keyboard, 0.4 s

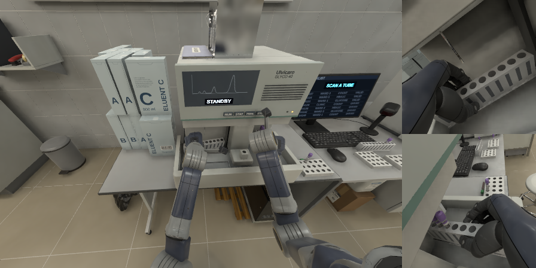R 292 421 465, -4 69 72, 100 9 -3, 21, tips 14 29 124, 21 65 125, 4 65 124, -12 63 121, -28 64 109. L -10 464 485, 5 88 46, 13 46 -88, 21, tips 16 -29 124, 21 -66 125, 5 -65 124, -12 -63 122, -27 -64 109. Camera 574, 0 63 78, 100 0 0

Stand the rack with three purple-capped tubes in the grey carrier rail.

R> d10 r11 s60 i7 q8 l3 x15 L> a7 r32 s46 e9 x15
